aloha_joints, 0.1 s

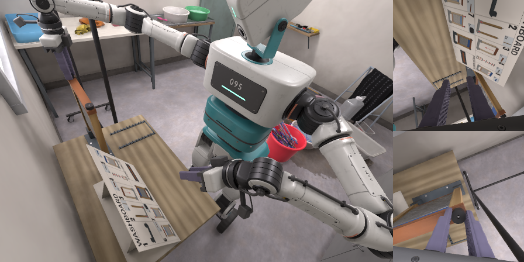R joints 114 64 -104 56 95 -102 -154, 479 -573 381, 0 0 -100, -57 -82 0, 26. L joints 64 59 -61 128 96 -60 139, 384 65 328, 11 -69 -72, 96 -12 26, 32. Torso joints 393. Base. Camera 632 261 832, -55 -44 -71, -71 69 13
[1.123, 1.033, -1.073, 2.227, 1.683, -1.054, 2.429, 0.25, 1.989, 1.115, -1.817, 0.982, 1.651, -1.784, -2.686, 0.20, 0.393, 0.000, 0.000, 0.000]

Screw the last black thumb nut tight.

[1.123, 1.033, -1.073, 2.227, 1.683, -1.054, 2.429, 0.25, 1.988, 1.115, -1.816, 0.982, 1.650, -1.784, -2.660, 0.00, 0.393, 0.000, 0.000, 0.000]
